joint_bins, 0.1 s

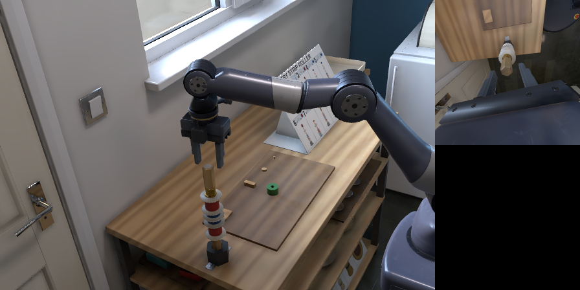R joints -28 48 27 0 104 108, 580 277 336, 1 0 -100, -99 -17 -1, 50. Torso joints 482. Base. Camera -26 1044 984, 51 -68 -53, -83 -55 -9

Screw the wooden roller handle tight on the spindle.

129 120 138 130 127 118 117 128 128 128 128
